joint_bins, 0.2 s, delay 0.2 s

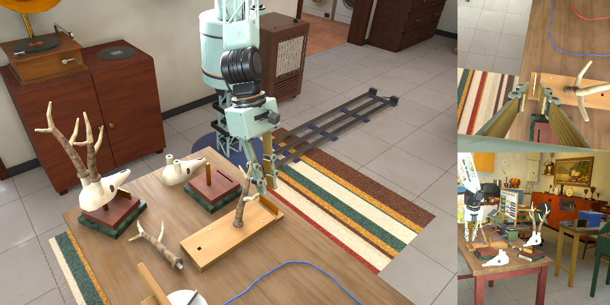R joints 38 60 81 29 26 -62, 868 -560 95, 34 0 -94, 0 -100 0, 26. Torso joints 244. Camera 1366 -1094 746, -63 50 -60, 63 78 -1

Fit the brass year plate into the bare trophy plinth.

128 132 127 132 124 126 30 128
